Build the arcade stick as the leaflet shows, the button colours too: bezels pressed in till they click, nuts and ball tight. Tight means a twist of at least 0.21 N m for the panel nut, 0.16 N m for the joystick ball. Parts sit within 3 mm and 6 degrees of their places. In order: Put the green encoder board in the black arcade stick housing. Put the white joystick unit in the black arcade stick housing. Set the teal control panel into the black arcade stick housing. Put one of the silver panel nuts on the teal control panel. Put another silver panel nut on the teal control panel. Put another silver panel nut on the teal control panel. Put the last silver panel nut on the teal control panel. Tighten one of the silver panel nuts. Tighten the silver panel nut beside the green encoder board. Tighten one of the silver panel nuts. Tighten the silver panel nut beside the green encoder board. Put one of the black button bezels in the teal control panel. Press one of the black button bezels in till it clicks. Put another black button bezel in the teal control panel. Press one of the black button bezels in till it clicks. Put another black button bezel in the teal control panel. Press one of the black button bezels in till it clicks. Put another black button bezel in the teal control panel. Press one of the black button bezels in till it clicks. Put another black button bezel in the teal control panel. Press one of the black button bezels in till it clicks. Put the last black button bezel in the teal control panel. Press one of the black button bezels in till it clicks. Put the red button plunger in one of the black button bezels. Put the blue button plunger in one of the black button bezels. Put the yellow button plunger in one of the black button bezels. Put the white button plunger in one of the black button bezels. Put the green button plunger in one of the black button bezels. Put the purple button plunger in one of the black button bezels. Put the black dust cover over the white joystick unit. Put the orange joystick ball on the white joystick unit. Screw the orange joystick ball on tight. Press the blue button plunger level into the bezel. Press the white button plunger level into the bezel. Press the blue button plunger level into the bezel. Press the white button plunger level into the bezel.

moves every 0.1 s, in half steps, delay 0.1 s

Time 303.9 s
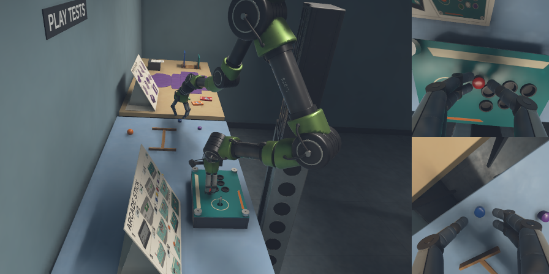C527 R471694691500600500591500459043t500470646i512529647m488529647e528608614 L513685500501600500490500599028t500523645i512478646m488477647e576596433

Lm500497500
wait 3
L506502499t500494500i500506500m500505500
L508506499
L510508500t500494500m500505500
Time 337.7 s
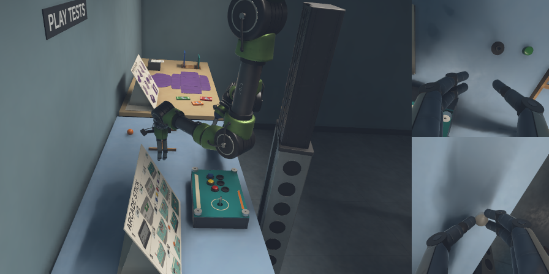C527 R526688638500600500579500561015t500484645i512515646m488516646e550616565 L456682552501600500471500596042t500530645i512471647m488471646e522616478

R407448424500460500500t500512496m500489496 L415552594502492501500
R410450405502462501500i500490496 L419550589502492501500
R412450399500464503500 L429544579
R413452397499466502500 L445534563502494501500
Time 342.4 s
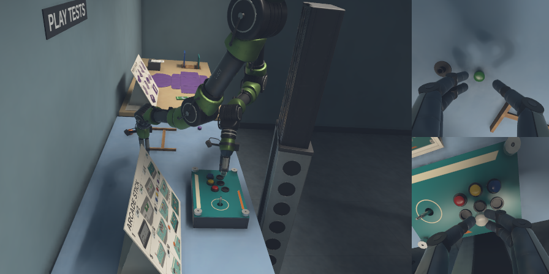C527 R527678517500600500508500600014t500484645i512515646m488515646e563609613 L436695574500600500464500593042t500530645i512471647m488471646e499605502

R494542498
R497532498
R500524497
R501518498
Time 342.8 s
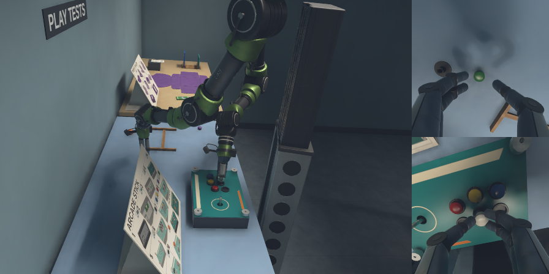C527 R526684517500600500508500600014t500484645i512515646m488515646e563610611 L436695574500600500464500593042t500530645i512471647m488471646e499605502

R501514498
R501510498
R501506498
hold
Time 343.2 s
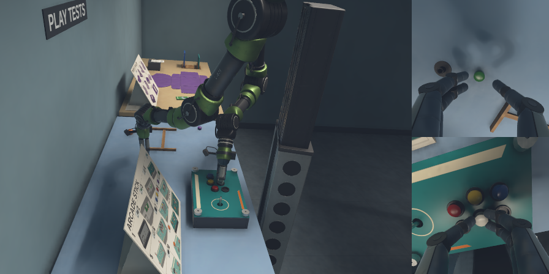C527 R526686517500600500508500600014t500484645i512514646m488515646e563610610 L436695574500600500464500593042t500530645i512471647m488471646e499605502

hold
R501498498
L501498498
hold
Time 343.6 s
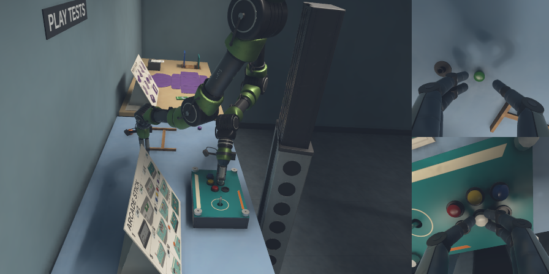C527 R526687517500600500508500600014t500483645i512514646m488515646e563610610 L436695574500600500464500593042t500530645i512471647m488471646e499605502

hold
Rt500510496i500493498m500491497
Rt500504499i500497499m500496499
Rt500499500i500501500m500501500
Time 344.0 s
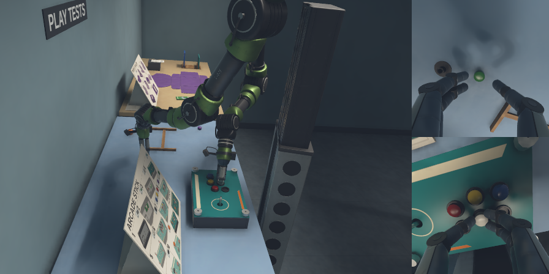C527 R526686517500600500508500600015t500483645i512515646m488515646e563610611 L436695574500600500464500593042t500530645i512471647m488471646e499605502

R501500498t500498500i500502500m500502500
Rt500497500i500503500m500503500
Rt500497500i500504500m500504500
Rt500497500
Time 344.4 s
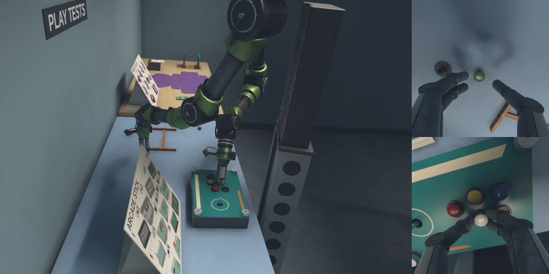C527 R526686517500600500508500600021t500480645i512518646m488518646e563610611 L436695574500600500464500593042t500530645i512471647m488471646e499605502

hold
Ri500502500
Rt500499500m500501500
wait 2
R501486498t500493500i500507500m500507500 L501514498t500495500i500505500m500505500
R498472503t500492500i500508500m500508500 L503528500
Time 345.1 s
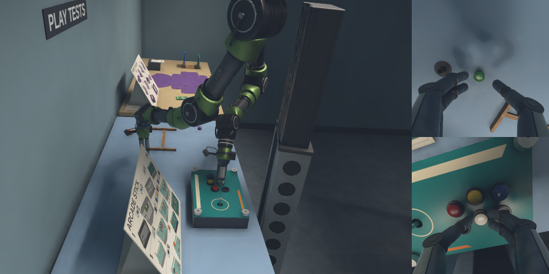C527 R526686517500600500508500600027t500477645i512521646m488521647e563610611 L436695574500600500464500593042t500530645i512471647m488471646e499605502

R481466523500498500500 L503538500t500495500i500505500
R461468548501496498500t500497500 L503536500t500495500i500505500m500505500
R443470575501494498500 L501524498t500495500i500505500m500505500
R431470593500492500500 Lt500495500i500505500
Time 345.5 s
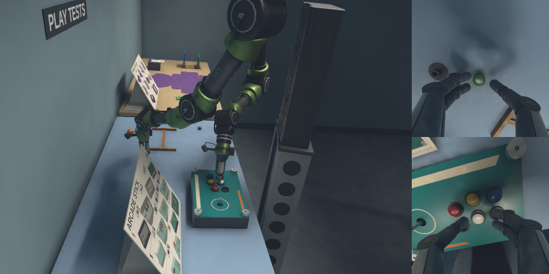C527 R522681522500600500507500600041t500470646i512528646m488529647e570609610 L436701575500600500464500593030t500524645i512477647m488477646e496603505

R426472602 Lt500495500i500505500m500505500
R425476607502494501500 Lt500495500i500505500m500505500
R427480608502496501500 Lt500495500i500505500
R429484612 Lt500495500i500505500m500505500
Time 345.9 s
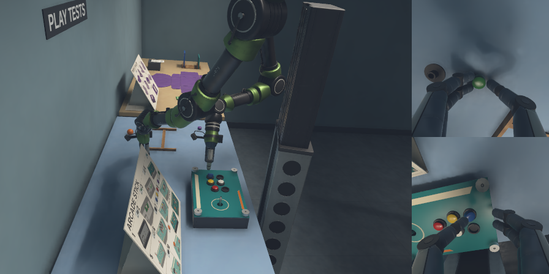C527 R511677536500600499503501600042t500470646i512529646m488529647e582607602 L436702575500600500464500593020t500519645i512482647m488482646e495603505

R431490616 Lt500499500i500501500m500501500
R432494620 Lt500495498i500504499m500504499
R438498622503504500500 Lt500490496i500508497m500508497
R444502624503506500500 Lt500486494i500511496m500511496
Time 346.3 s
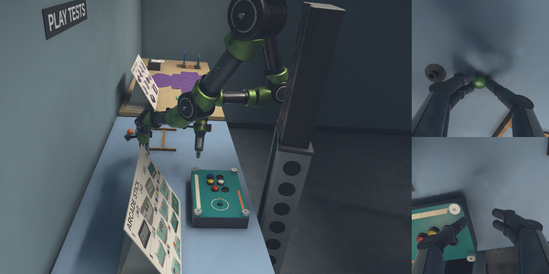C527 R498675557500600499502501600042t500470646i512529646m488529647e583610579 L436702574500600500464500593017t500517646i512483647m488483647e495602505

R450508627503510500500 Li500511495
R456514629503512500500 L503498500t500487495i500512496m500511496
R462518631504516498500
R469522632504518498500
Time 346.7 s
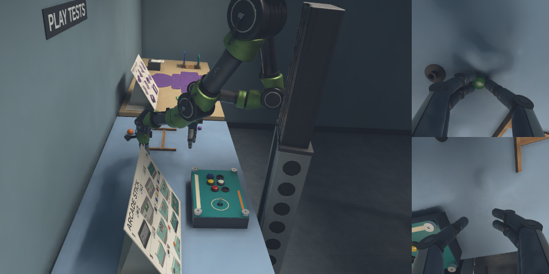C527 R491676575500600498507502600042t500470646i512529646m488529647e575612572 L436702574500600500464500593014t500516645i512484647m488484647e495603505

R476526632504520498500
R484528633503524500500
R492530635503526500500
R500532635503530500500
